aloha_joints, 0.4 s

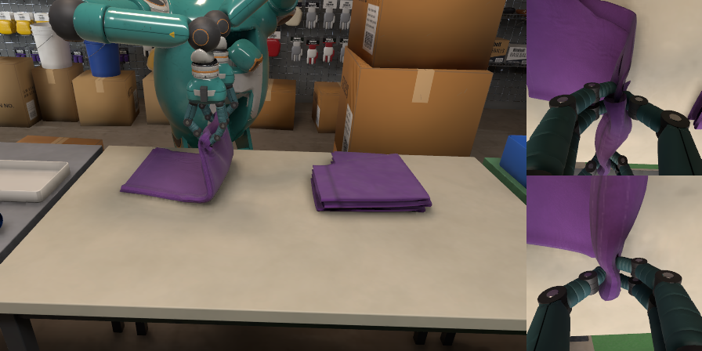R joints 80 74 -69 108 94 -86 -3, 438 -271 168, 0 1 -100, 58 81 1, 6, tips 0 -15 144, 12 8 146, -12 6 146. L joints 132 6 -105 84 -57 55 145, 331 -187 168, 8 -5 -100, 58 81 0, 2, tips 0 13 143, 12 -5 145, -12 -7 146. Torso joints 485. Base. Camera 1252 -689 533, -72 52 -46, 57 82 3
[2.298, 0.107, -1.830, 1.472, -0.997, 0.953, 2.528, 0.01, 0.000, 0.013, 0.143, 0.012, -0.005, 0.145, -0.012, -0.007, 0.146, 1.401, 1.284, -1.199, 1.876, 1.647, -1.496, -0.047, 0.04, 0.000, -0.015, 0.144, 0.012, 0.008, 0.146, -0.012, 0.006, 0.146, 0.485, 0.000, 0.000, 0.000]

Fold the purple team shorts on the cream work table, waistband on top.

[2.295, 0.119, -1.836, 1.480, -0.999, 0.951, 2.523, 0.00, 0.000, -0.013, 0.128, 0.012, 0.016, 0.133, -0.012, 0.017, 0.133, 1.406, 1.267, -1.200, 1.862, 1.644, -1.501, -0.045, 0.00, 0.000, 0.014, 0.128, 0.012, -0.015, 0.134, -0.012, -0.019, 0.133, 0.485, -0.003, -0.004, 0.000]
